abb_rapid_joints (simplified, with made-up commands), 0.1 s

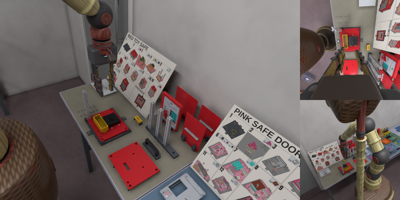R joints -6 -9 38 105 1 47 -85, 467 50 1029, -1 1 -100, 100 0 -1, 36. Torso joints 233. Base. Camera 207 -564 1514, 48 60 -63, 81 -58 7
MoveAbsJ [-5.8,-9.2,37.6,104.8,1.2,46.8,-85.0], v10, fine, tool0;
g_MoveTo 36.0;
Set_torso [232.7];
Set_base [0.0,0.0,0.0];

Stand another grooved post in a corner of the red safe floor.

MoveAbsJ [0.0,-5.3,37.0,100.6,0.3,47.6,-90.3], v400, fine, tool0;
Set_base [0.1,-0.1,0.0];
